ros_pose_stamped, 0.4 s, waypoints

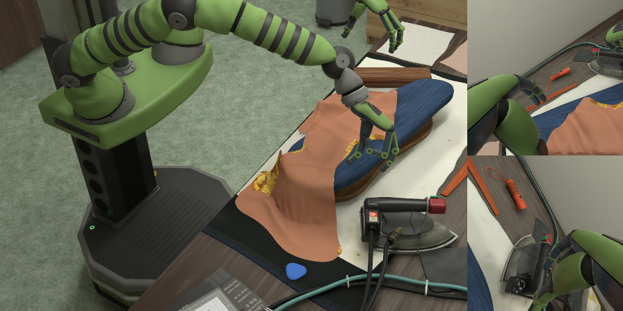R 831 -62 188, 5 -40 -92, 97 23 -4, 42, tips 16 1 145, 15 80 144, 6 34 80. L 680 241 319, 0 0 -100, -100 0 0, 118, tips 15 27 141, 23 -110 144, 6 -110 144. Camera 1258 -1118 1199, -47 59 -66, 82 57 -7
right_pose: {position: {x: 0.8308, y: -0.0620, z: 0.1877}, orientation: {x: 0.606, y: 0.769, z: -0.144, w: 0.146}}
right_gripper: {position: 0.0415}
right_thumb: {thumb_x: 0.0156, thumb_y: 0.0007, thumb_z: 0.1450}
right_index: {index_x: 0.0153, index_y: 0.0805, index_z: 0.1436}
right_middle: {middle_x: 0.0063, middle_y: 0.0339, middle_z: 0.0805}
left_pose: {position: {x: 0.6801, y: 0.2414, z: 0.3194}, orientation: {x: 0.707, y: -0.707, z: 0.000, w: 0.001}}
left_gripper: {position: 0.1181}
left_thumb: {thumb_x: 0.0151, thumb_y: 0.0275, thumb_z: 0.1409}
left_index: {index_x: 0.0232, index_y: -0.1102, index_z: 0.1438}
left_middle: {middle_x: 0.0061, middle_y: -0.1103, middle_z: 0.1437}

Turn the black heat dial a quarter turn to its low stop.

right_pose: {position: {x: 0.8362, y: -0.0559, z: 0.1797}, orientation: {x: 0.605, y: 0.769, z: -0.142, w: 0.150}}
right_gripper: {position: 0.0408}
right_thumb: {thumb_x: 0.0154, thumb_y: 0.0006, thumb_z: 0.1448}
right_index: {index_x: 0.0152, index_y: 0.0806, index_z: 0.1438}
right_middle: {middle_x: 0.0063, middle_y: 0.0335, middle_z: 0.0815}
